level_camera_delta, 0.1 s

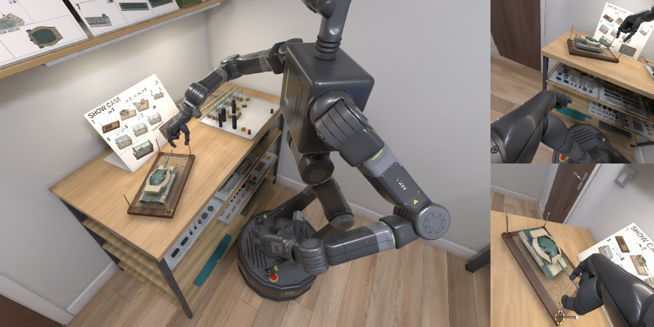R -269 657 787, 3 100 -6, -95 1 -31, 20, tips 15 22 125, 15 70 126, 6 44 74, -10 40 66, -22 39 60. L 98 750 435, 12 66 75, 98 -21 3, 96, tips 15 12 123, 21 -106 124, 4 -106 125, -13 -107 122, -28 -104 102. Base. Camera 804, 0 70 71, 100 -1 0

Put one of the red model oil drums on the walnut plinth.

R530500551497483498494t500503499i500495499m500500499r500500500l500500501 L500500500500500500500 B500500500
